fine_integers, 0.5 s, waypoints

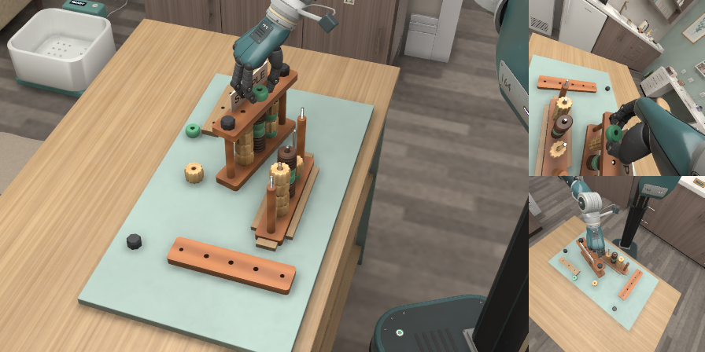R 483 -227 242, 0 0 -100, 93 36 0, 26, tips 15 26 124, 24 67 125, 6 67 125, -10 42 56, -22 41 51. Base. Camera 671 771 1064, -13 -68 -72, -98 20 0
48259,-22659,24188,17707,25930,-74,2642,1506,2560,12427,2435,6683,12519,640,6722,12534,-1045,4234,5594,-2181,4147,5109,0,0,0

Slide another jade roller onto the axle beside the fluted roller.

42525,-18661,20073,21816,22657,-88,1125,1706,3660,12228,2336,6089,12361,540,6122,12334,-1045,4334,5594,-2104,4064,5172,-1,2,0
